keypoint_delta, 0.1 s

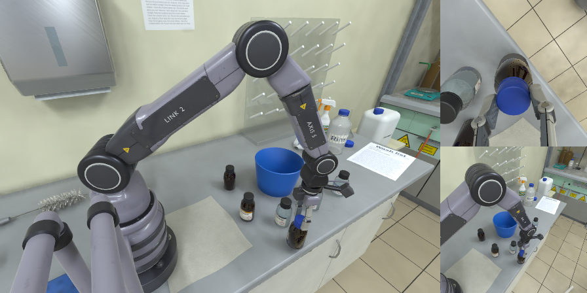R 225 465 396, -1 100 0, 9 0 -100, 33. Camera 591, 0 51 86, 100 0 0

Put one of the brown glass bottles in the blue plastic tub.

R502448504502501466496501532
